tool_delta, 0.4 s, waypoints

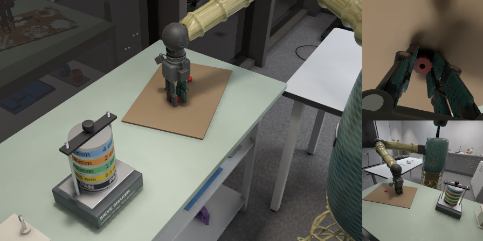R -10 830 1137, 1 100 0, 81 -1 58, 25. Base. Camera 860, 0 64 77, 100 -1 0

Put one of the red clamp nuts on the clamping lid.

R493487430500500491495 B500500500
